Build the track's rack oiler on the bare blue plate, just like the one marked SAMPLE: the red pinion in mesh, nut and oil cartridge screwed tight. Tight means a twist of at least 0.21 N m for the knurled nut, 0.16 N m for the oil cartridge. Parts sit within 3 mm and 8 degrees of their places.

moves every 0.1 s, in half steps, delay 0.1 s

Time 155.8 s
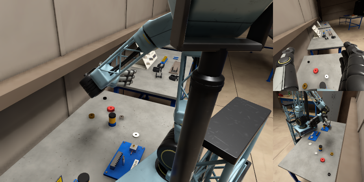C529 R477604485524518595593522472152t500408676i530590678m500590678r470590678e544516389

hold
R500496500
R500484500e500484500
R500470500e498468500
R500458500e500458500
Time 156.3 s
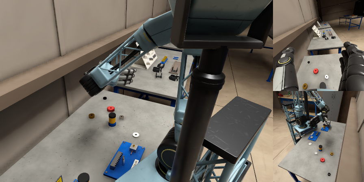C529 R477599485524518595593522472152t500408676i530590678m500590678r470590678e544513389

R500448500e508458496
R500448500e508458496
R502456500e502458498
R500460502e498458500
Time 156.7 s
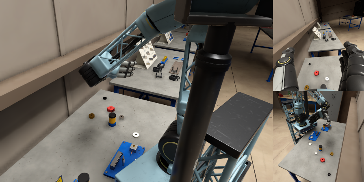C529 R477588485524518595593522472152t500408676i530590678m500590678r470590678e545504389

R500458500e500458500
R500460500e500458502
R500460500e498458502
R500458500e498458500
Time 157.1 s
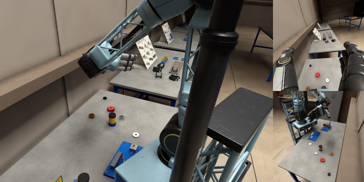C529 R477581485524518595593522472152t500408676i530590678m500590678r470590678e545495389

R500458500e498458500
R500466500e494458504
R500482500e492468506
hold
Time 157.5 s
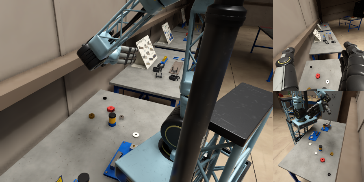C529 R477574485524518595593522472152t500408676i530590678m500590678r470590678e544486389

hold
hold
hold
hold
B498500500
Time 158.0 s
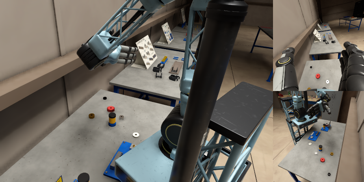C529 R477574485524518595593522472152t500408676i530590678m500590678r470590678e544486389

B492500500
B482500500
B471500500
B462500500
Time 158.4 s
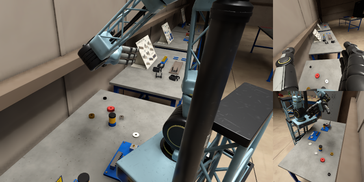C529 R482574480524518595593522472152t500408676i530590678m500590678r470590678e549486384

B454500500
B446500500
B440500500
B436500499
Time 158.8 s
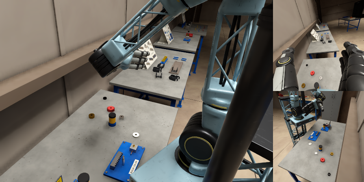C529 R496574466524518595593522472152t500408676i530590678m500590678r470590678e564486368

B433500499
B431500500
B432500500
B434500500
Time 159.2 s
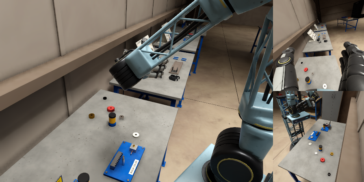C529 R516574446524518595593522472152t500408676i530590678m500590678r470590678e585486347

B438500500
B443500500
B450500500
B458500500
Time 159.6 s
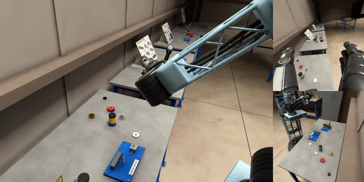C529 R535574427524518595593522472152t500408676i530590678m500590678r470590678e603486330

B467500499
B476500499
B487500500
hold
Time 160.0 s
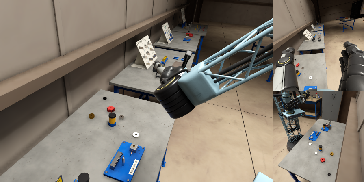C529 R544574418524518595593522472152t500408676i530590678m500590678r470590678e610486322

hold
hold
hold
hold
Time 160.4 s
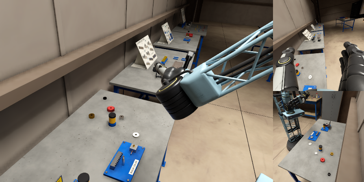C529 R544574418524518595593522472152t500408676i530590678m500590678r470590678e610486322

hold
Ri500502499r500502499
Ri500510495r500510495
Ri500520490r500520490
